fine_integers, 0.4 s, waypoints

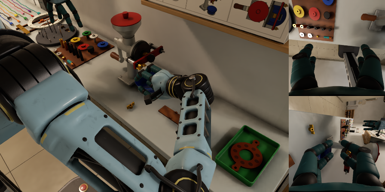R 403 -144 125, 10 92 -37, 4 37 93, 18, tips 19 -17 131, 19 17 131, -19 17 131, -19 -17 131. L 417 252 223, 0 0 -100, 0 -100 0, 112, tips 19 66 131, 19 -66 131, -19 -66 131, -19 66 131. Base. Camera -2 -539 595, 52 51 -69, 64 -76 -8
40315,-14433,12516,1407,25430,17267,1762,1882,-1674,13121,1857,1708,13104,-1857,1696,13087,-1857,-1706,13098,41681,25227,22290,31410,11,-43,11170,1858,6610,13104,1857,-6607,13105,-1857,-6607,13105,-1857,6613,13102,0,0,0

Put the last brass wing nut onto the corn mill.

37810,-13218,9360,1471,28869,10952,1752,1882,-1673,13123,1857,1703,13109,-1857,1725,13126,-1857,-1723,13114,41737,25265,22265,31408,10,-23,11170,1858,6610,13105,1857,-6607,13105,-1857,-6607,13105,-1857,6613,13102,3,12,-2
